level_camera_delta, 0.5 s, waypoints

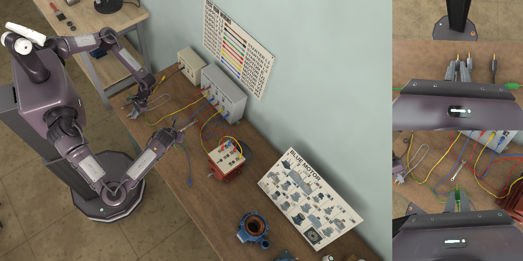R -101 1315 717, 15 83 54, 96 0 -28, 11. L -372 1500 938, -43 86 -28, -54 0 84, 11. Base. Camera 1520, 0 87 49, 100 0 0

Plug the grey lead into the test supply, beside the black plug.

R500500500500500500489 L514453516514480495489 B500500500
